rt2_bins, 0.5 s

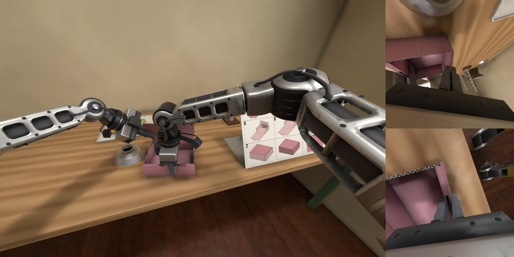R 439 -6 37, -3 1 -100, -98 19 3, 11. L 568 62 101, 21 -70 -68, 88 -17 45, 2. Base. Camera 127 -17 414, 81 -16 -56, -19 -98 0

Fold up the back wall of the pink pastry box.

0 128 128 128 128 128 128 255 129 128 127 128 126 128 254 128 128 128
